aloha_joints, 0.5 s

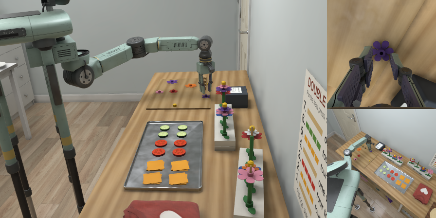R joints -26 99 93 65 80 91 57, 862 -76 856, -1 0 -100, 99 -10 -1, 30. Torso joints 616. Base. Camera 32 -1531 1479, 34 85 -40, 92 -40 -7
[-0.449, 1.732, 1.632, 1.129, 1.394, 1.590, 0.995, 0.25, 0.616, 0.000, 0.000, 0.000]

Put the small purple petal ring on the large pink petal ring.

[-0.458, 1.700, 1.652, 1.155, 1.419, 1.547, 0.990, 0.25, 0.616, 0.000, 0.000, 0.000]
